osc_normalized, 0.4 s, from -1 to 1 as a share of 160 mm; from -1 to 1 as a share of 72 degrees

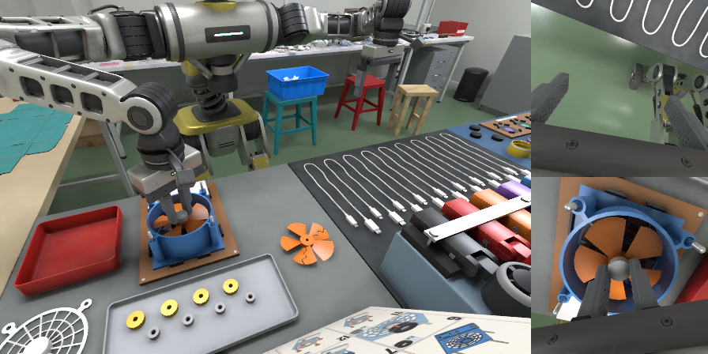R 398 -237 870, 0 0 -100, 39 -92 0, 23. L 266 381 972, 0 0 -100, 0 -100 0, 110. Base. Camera 789 -259 1223, -70 38 -60, 47 88 0

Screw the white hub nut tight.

[0.000, 0.000, 0.000, -0.003, -0.003, -0.625, 1.00, 0.000, 0.000, 0.000, 0.000, 0.000, 0.000, -1.00, 0.000, 0.000, 0.000]
